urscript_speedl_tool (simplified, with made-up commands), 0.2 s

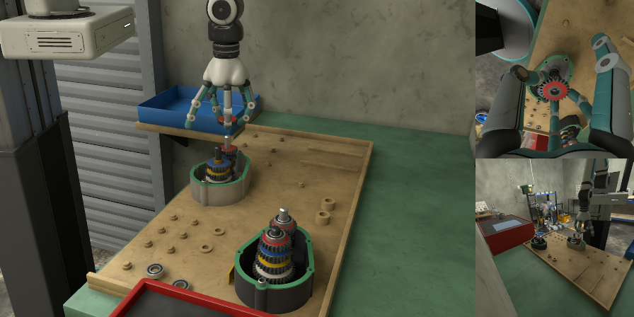R -25 356 962, 1 100 1, 63 0 -77, 47, tips 0 -31 146, 89 -29 145, 18 26 147, -19 26 146, -90 -29 145. Base. Camera 527, 0 43 90, 100 0 0

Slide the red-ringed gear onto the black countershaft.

speedl(in_tool([-0.166, 0.112, -0.003, 0.00, 0.00, 0.00]), a=5)
rq_move(203)
set_thumb([0.000, 0.000, 0.000])
set_index([0.000, 0.000, 0.000])
set_middle([0.000, 0.000, 0.000])
set_ring([0.000, 0.000, 0.000])
set_little([0.000, 0.000, 0.000])
set_base([0.000, 0.000, 0.00])
